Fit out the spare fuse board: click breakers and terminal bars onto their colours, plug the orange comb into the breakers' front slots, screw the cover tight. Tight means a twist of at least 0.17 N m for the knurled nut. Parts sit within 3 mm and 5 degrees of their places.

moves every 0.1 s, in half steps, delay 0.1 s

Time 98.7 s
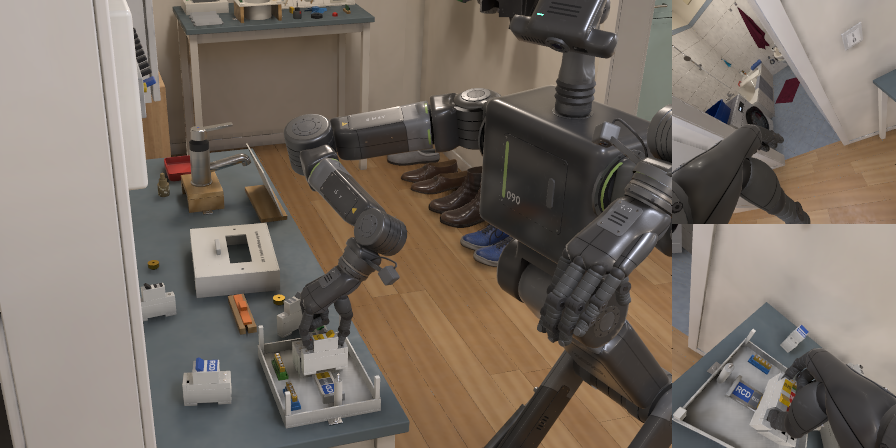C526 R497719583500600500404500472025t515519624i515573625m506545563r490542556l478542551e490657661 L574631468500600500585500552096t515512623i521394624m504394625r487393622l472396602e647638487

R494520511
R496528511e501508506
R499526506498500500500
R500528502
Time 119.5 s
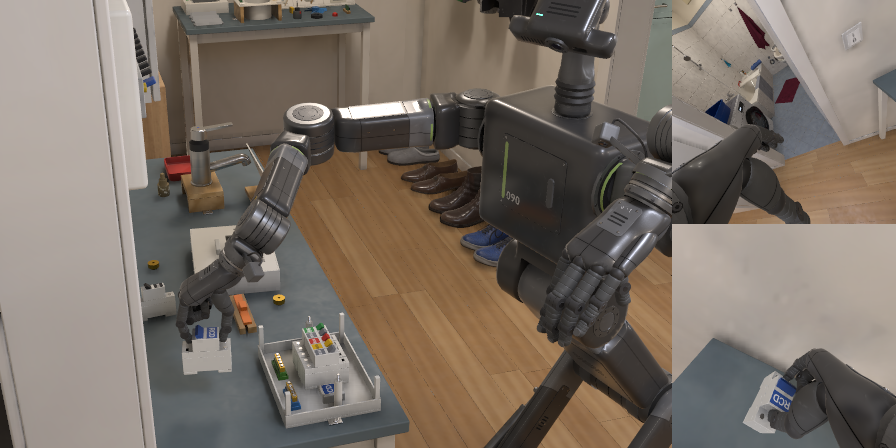C526 R447707571500600500401500485025t515519624i515573625m506545563r490542556l478541551e489646652 L573631468500600501585500552096t515512623i521394624m504394625r487393622l472396602e647638487

R547482502500418498500e498490559
R549492502500416498500e499500555
R549494502500416498500e500502547
R549494502500414498500e503506538
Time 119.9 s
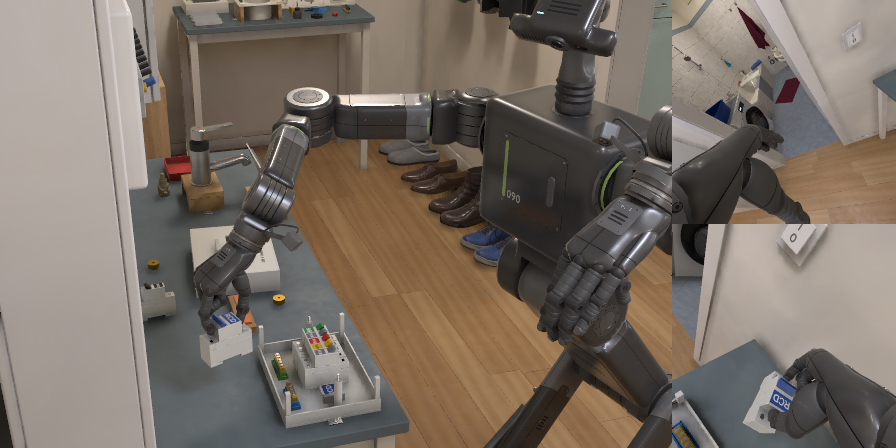C526 R458702571500600501428500430025t515519624i515573625m506545563r490542556l478541551e489644666 L573631468500600500585500552096t515512623i521394624m504394625r487393622l472396602e647639487

R549490500498414498500e502508526
R547490502498416498500e503512516
R549496504500416498500e500522500
R547490502500414498500e500524488
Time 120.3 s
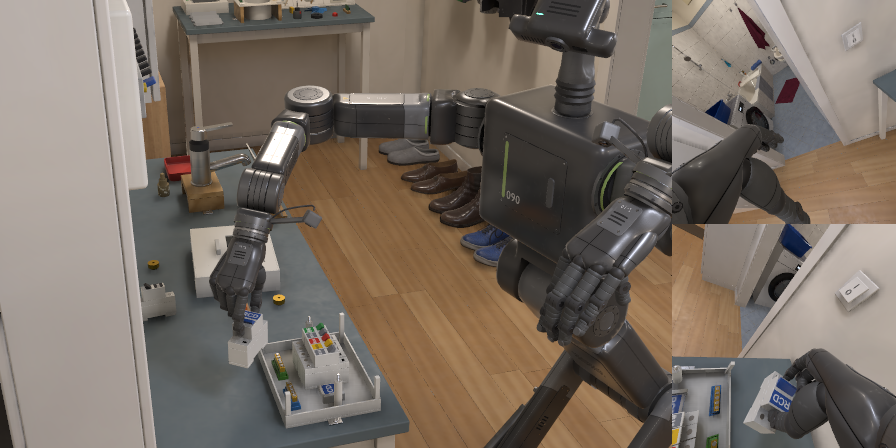C526 R467701571500600501479501402025t515519624i515573625m506545563r490542556l478541551e489646670 L574631468500600500585500552096t515512623i521394624m504394625r487393622l472396602e648638487

R549494500500414498500e500526476
R549494500498414498500e500522465
R549492502498416500500
R549492504500416500500
